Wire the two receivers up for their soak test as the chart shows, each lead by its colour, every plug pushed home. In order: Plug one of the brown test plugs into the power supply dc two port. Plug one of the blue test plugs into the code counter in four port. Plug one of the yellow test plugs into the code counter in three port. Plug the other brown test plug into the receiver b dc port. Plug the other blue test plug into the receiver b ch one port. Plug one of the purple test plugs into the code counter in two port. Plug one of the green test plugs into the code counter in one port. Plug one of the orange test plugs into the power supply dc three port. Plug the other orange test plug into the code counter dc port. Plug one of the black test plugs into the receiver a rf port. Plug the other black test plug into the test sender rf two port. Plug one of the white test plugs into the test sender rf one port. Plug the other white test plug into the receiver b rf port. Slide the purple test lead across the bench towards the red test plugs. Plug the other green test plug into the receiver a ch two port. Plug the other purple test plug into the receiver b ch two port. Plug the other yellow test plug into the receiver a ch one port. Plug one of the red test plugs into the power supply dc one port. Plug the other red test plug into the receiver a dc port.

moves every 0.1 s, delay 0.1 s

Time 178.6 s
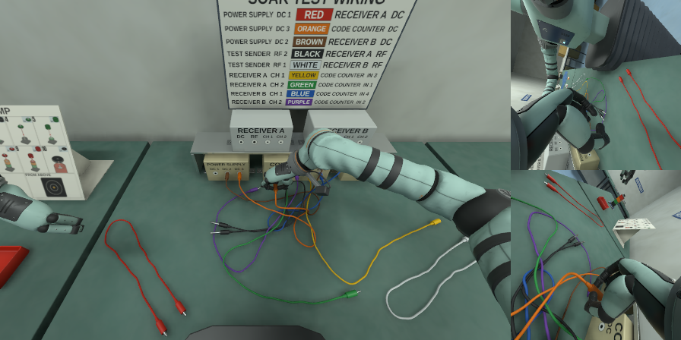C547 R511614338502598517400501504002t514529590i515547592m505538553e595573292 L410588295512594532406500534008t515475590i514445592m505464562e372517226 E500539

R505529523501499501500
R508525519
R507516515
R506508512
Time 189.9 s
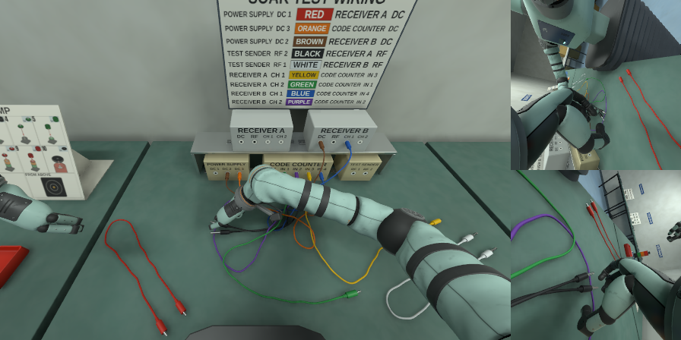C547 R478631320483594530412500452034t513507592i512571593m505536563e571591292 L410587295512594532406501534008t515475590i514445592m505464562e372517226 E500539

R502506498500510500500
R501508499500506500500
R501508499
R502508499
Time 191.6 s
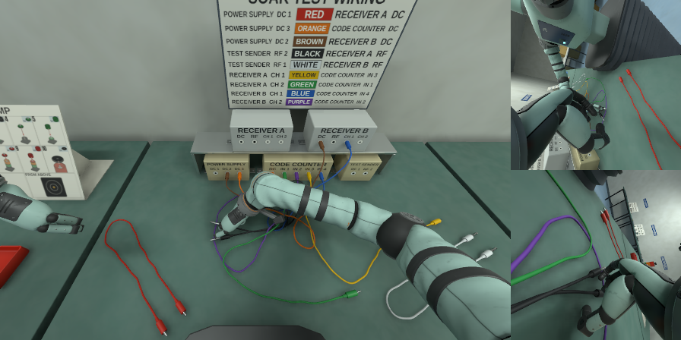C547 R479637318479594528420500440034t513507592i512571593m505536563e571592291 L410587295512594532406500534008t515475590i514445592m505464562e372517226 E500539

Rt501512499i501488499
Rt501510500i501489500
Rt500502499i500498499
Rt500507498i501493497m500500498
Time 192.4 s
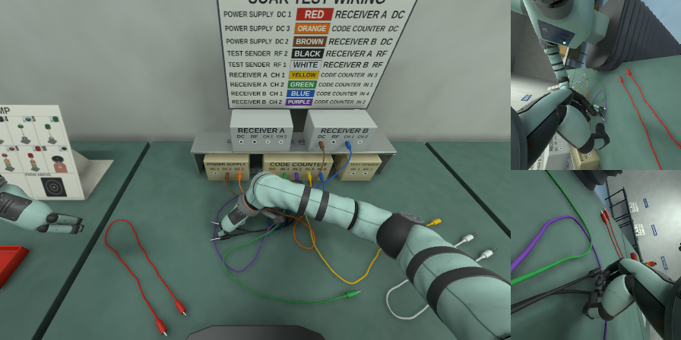C547 R479637318479594528420500440005t514527588i515551588m505536560e571592291 L410587295512594532406501534008t515475590i514445592m505464562e372517226 E500539

R501499499500499500500t500500501
R500499499500495500500
R499499500500491500500
R498498500500488500500
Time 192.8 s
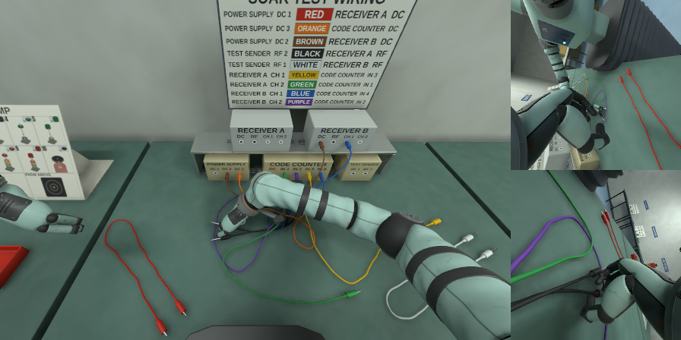C547 R479637318478594527422500437013t514521590i515557592m505537562e571592291 L410587295512594532406500534008t515475590i514445592m505464562e372517226 E500539

R498498501500486500500
R498499501500486500500
R497499501500488500500
R496499502500492500500
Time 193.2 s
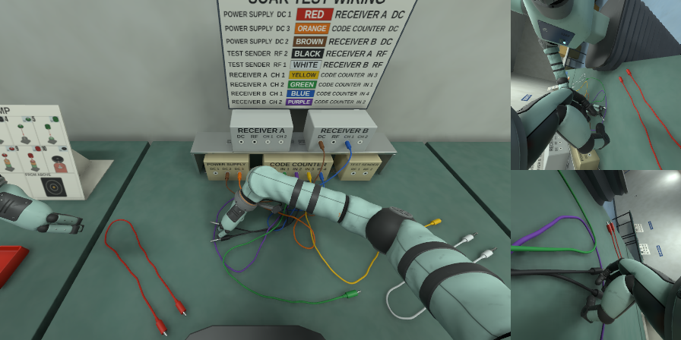C547 R478637318473594522436500423013t514521590i515557592m505537562e565590293 L410587295512594532406500534008t515475590i514445592m505464562e372517226 E500539

R494500501500496500500
R495501501
R497502501
hold
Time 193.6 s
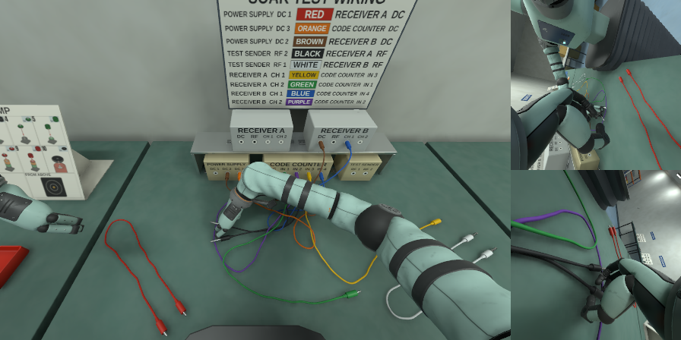C547 R475638319472594519443499418013t514521590i515557591m505537562e560590294 L410587295512594532406500534008t515475590i514445592m505464562e372517226 E500539

R500501500
Ri499501501
R500501500
Rt501500501i499502502
hold
Rt501502501i500499502
R500499500t500505500i500496501
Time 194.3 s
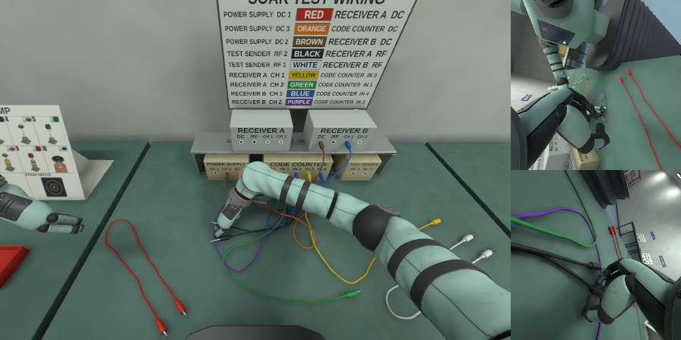C547 R475638320472594519443500418012t514522590i514556591m505537562e560590294 L410588295512594532406500534008t515475590i514445592m505464562e372517226 E500539

R500498500
R501498500t500504500i500495500
Ri500495500
Ri501495500
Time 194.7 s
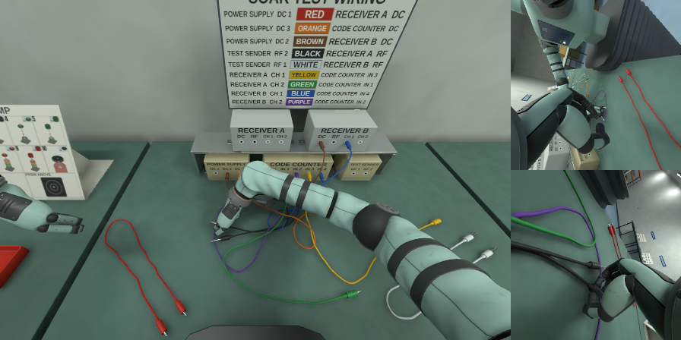C547 R475637320472594519443500418006t514526590i515553592m505537562e560589294 L410588295512594532406501534008t515475590i514445592m505464562e372517226 E500539

Rt500497500i500499500
Rt500500498i500498498
R501498499t501504497i501496497m500500497
R501496499t501506497i501494496
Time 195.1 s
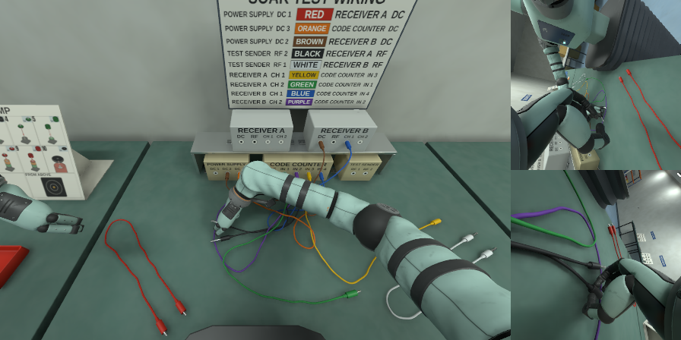C547 R475637320472594519443500418005t514525590i515550591m505537562e560589294 L410587295512594532406500534008t515475590i514445592m505464562e372517226 E500539

R501493499t501504499i501496498
R501490499t500502500i500497499m500500497
R501489498t500501501i500498500
R501493498t500501500m500500497
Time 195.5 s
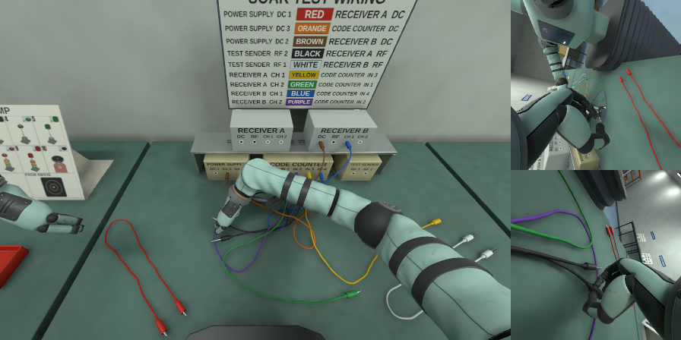C547 R475635320472594520443500418003t515527590i515549591m505537558e560588295 L410587295512594532406501534008t515475590i514445592m505464562e372517226 E500539

Rt500502499i501497499
Rt500503499
hold
hold
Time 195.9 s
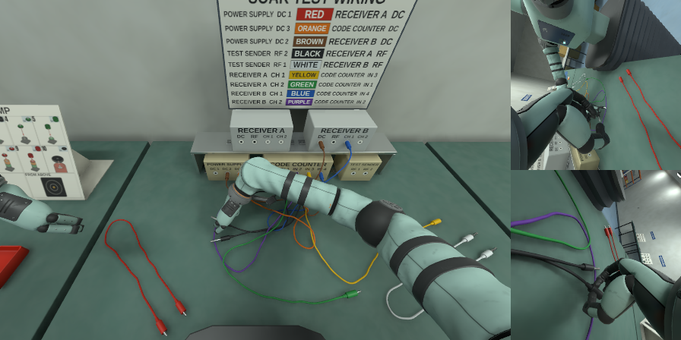C547 R475634319472594520443500418004t515526590i516549591m505537556e561588295 L410587295512594532406501534008t515475590i514445592m505464562e372517226 E500539

R501501499
R501505499
R501506499
R501506499
